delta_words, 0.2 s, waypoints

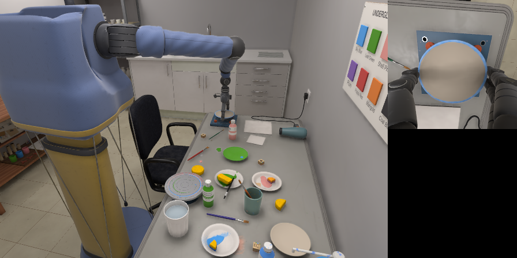R 206 811 1710, -1 100 -1, 25 1 97, 145, tips 0 -84 179, 15 83 179, -15 84 179. Base. Camera 1605, -2 48 88, 100 4 0

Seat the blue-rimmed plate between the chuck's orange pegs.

R up 1 tipaway 0 close 15t500513503i500491503m500491502
